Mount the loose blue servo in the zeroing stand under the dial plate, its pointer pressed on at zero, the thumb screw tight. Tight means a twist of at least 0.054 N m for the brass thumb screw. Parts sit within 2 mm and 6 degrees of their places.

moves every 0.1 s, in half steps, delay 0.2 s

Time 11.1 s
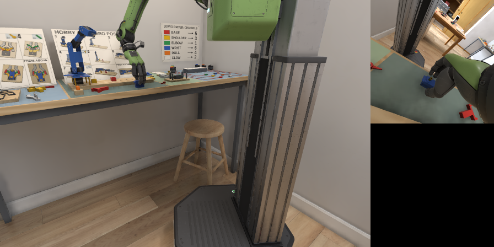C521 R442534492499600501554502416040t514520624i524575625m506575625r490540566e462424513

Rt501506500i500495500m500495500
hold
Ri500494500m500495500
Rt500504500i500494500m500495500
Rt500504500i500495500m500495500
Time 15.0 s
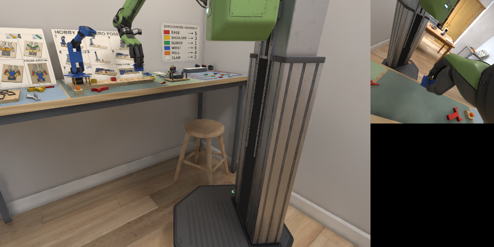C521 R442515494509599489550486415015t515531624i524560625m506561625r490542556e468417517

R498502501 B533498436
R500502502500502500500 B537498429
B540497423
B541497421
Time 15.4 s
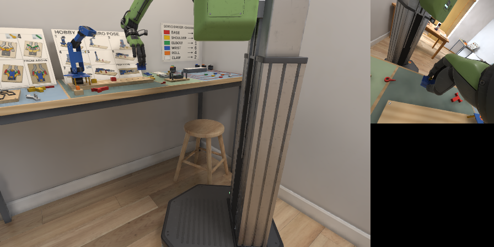C521 R443515510508599488536486408015t515531624i524560625m506561625r490542556e471417527

B541497421
R500498500 B539497425
B536498431
B532498439
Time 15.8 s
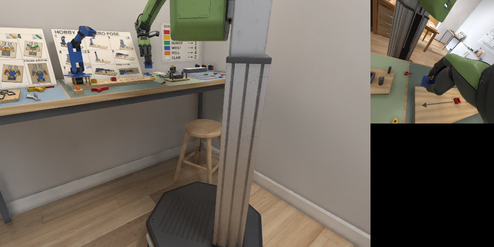C521 R448515532504599486514486402015t515531624i524560625m506561625r490542556e480417542

B527498449
B520499461
B513499477
R499498496 B506500490
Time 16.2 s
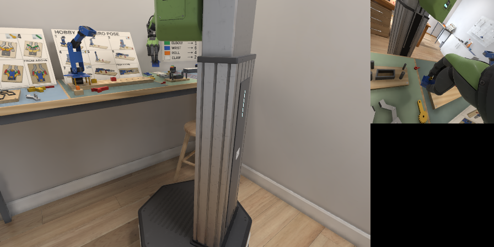C521 R455515547502599486497486401015t515531624i524560625m506561625r490542556e489417553

hold
R499498496500498500500
hold
hold
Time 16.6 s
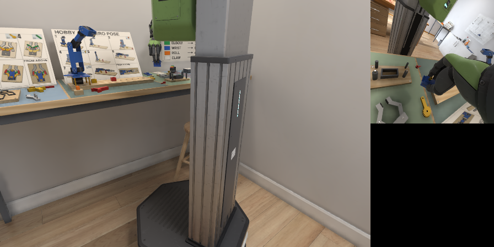C521 R456515550502599486494486401015t515531624i524560625m506561625r490542556e491417555

hold
R500496500
R500488500e500488500
R500474500e500474500
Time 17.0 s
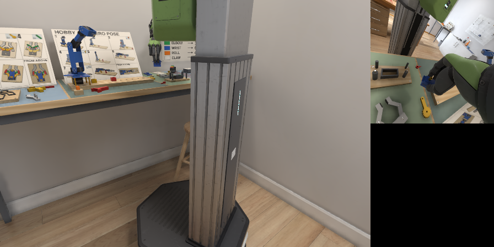C521 R456515550502599486495486401015t515531624i524560625m506561625r490542556e491417555

R500462498e500460500
R500452498e502454500
R500442500e504450499
R500442500e502450500
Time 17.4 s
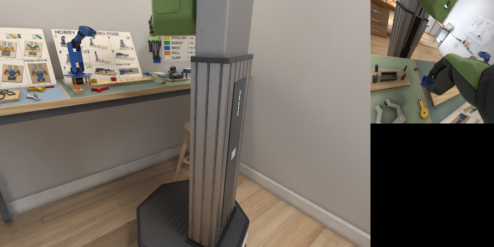C521 R456509549502599486495486401015t515531624i524560625m506561625r490542556e491413555

R502450500e500452500
R501454498e500454500
R502454500e500454500
R502450500e500452500
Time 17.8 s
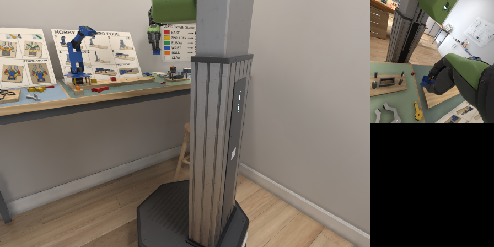C521 R456498549502599485495486401015t515531624i524560625m506561625r490542556e492402555

R502450500e500452500
R502450500e500452500
R502454500e500454500
R502452500e500454500
